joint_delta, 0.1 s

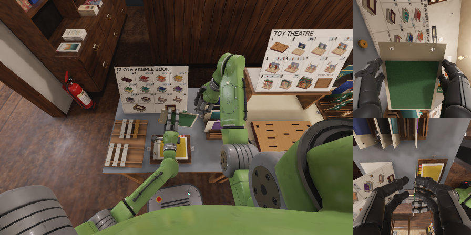R joints 10 -26 87 53 135 152 -56, 470 -192 1054, 4 28 -96, -99 16 0, 12, tips 18 -14 146, 18 15 146, -18 14 147, -18 -14 146. L joints -53 -26 25 80 72 50 76, 479 -50 964, 98 -18 -8, 4 -22 97, 124, tips 18 70 148, 18 -70 147, -18 -70 147, -18 70 148. Torso joints 812. Base. Head -10 60. Camera 98 -12 1642, 49 -9 -87, -17 -98 0

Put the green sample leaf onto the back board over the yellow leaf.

R526528484461462465471499t500500500i500500500m500500500r500500500 L492411624544779551239485t500472504i500542505m500542504r500457504 B500500500
